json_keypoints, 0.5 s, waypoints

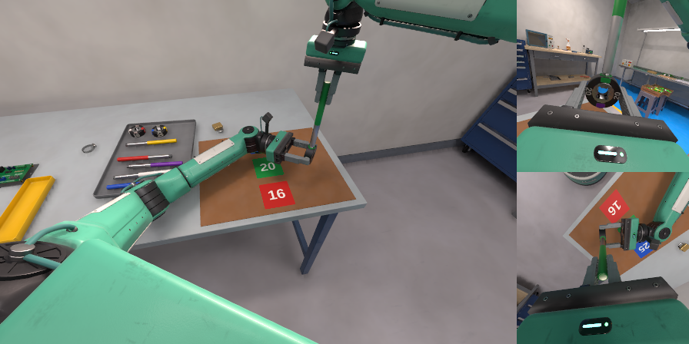R 636 67 319, 1 1 -100, -1 100 1, 16. L 638 70 133, -10 -99 11, -99 10 -1, 59. Camera 131 31 580, 63 25 -74, 37 -93 0
{"right": {"points": [635.1, 66.1, 438.8, 636.5, 49.2, 318.7, 636.2, 84.9, 318.9]}, "left": {"points": [650.4, 189.0, 120.2, 598.9, 74.2, 132.6, 677.9, 66.3, 133.5]}}

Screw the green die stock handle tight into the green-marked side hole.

{"right": {"points": [634.5, 67.2, 438.6, 625.8, 62.8, 318.5, 643.8, 71.5, 318.6]}, "left": {"points": [650.2, 188.9, 121.1, 603.9, 73.7, 134.3, 673.0, 66.9, 134.8]}}
